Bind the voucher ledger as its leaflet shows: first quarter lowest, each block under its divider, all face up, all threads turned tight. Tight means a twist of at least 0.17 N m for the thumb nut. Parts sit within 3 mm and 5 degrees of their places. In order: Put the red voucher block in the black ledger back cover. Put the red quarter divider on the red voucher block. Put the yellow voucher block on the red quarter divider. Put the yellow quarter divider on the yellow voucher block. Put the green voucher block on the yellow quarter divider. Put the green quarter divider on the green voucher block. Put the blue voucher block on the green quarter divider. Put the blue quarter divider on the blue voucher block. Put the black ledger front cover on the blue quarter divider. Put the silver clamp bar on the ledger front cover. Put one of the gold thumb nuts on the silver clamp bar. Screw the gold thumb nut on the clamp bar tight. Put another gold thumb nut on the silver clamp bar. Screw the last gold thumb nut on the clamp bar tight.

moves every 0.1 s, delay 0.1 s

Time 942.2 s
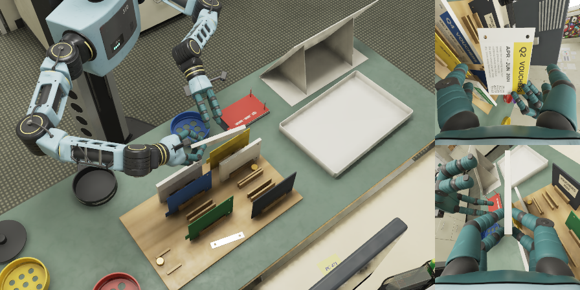C554 R486760438565551557536546418004t519491630i519511631m481511630r481491630e379741436 L497758460535546418501412452112t518570629i519429628m481429629r481570628e491753578

L503504495
L507509488
L511514479499500501500
L512515476
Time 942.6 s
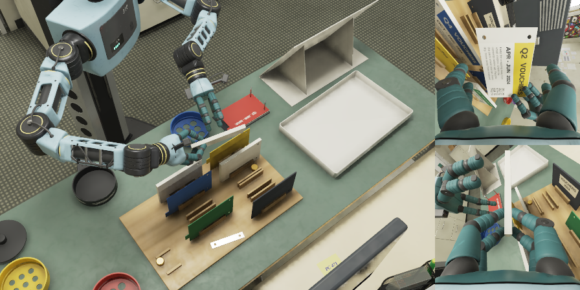C554 R486760438565551557536546418004t519491630i519511631m481511630r481491630e379741436 L499761456535546418502412452112t518570629i519429628m481429629r481570628e490754575

L511513478
L508510484
L505505491
L502502497t500494502i500504502m500507502r500496502
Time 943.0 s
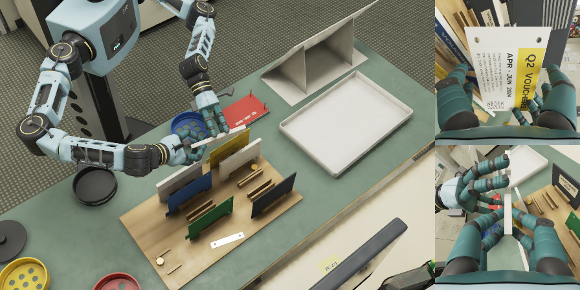C554 R486760438565551557536546418004t519491630i519511631m481511630r481491630e379741436 L503765449535546418502412452112t518570629i519429628m481429629r481570628e486754570

Lt500487502i500510503m500513502r500490503
Lt500489502m500512502
Li500508502m500507501r500492502
Lt500501500i500506500m500501500r500494500
